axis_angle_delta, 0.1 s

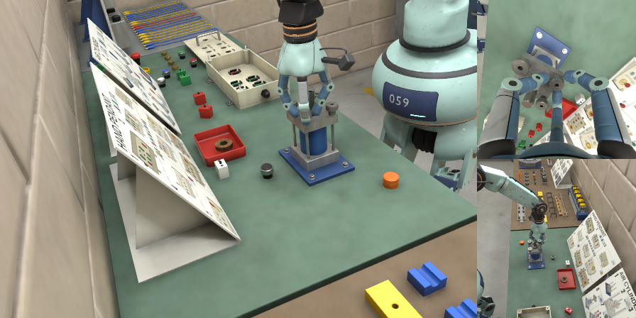R 473 -24 148, 0 0 -100, 92 -40 0, 29, tips 0 -22 147, 21 10 147, -18 12 147. Base. Camera 1046 455 546, -52 -65 -55, -71 69 -15

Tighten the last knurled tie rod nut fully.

rotation: 0.00 0.00 1.00 18.5; gripper: 2.0; thumb: 0.0 0.5 0.0; index: -0.6 -0.1 0.0; middle: 0.4 -0.4 0.0
base: 0.0 0.0 0.0
